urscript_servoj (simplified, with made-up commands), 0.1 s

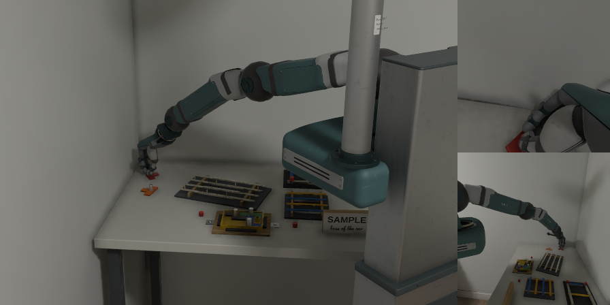R joints -13 96 28 14 0, 817 191 22, 9 2 -100, 97 23 9, 5, tips 15 35 124, 21 55 126, 4 54 126. Torso joints 775. Camera -823 923 768, 79 -50 -36, -53 -85 0
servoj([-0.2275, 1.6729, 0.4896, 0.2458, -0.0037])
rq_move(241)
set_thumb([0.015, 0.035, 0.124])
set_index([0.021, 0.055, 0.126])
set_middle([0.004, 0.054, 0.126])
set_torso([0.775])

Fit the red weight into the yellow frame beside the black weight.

servoj([-0.2276, 1.6653, 0.4994, 0.2437, -0.0037])
rq_move(255)
set_thumb([0.015, 0.044, 0.123])
set_index([0.021, 0.049, 0.125])
set_middle([0.004, 0.055, 0.125])
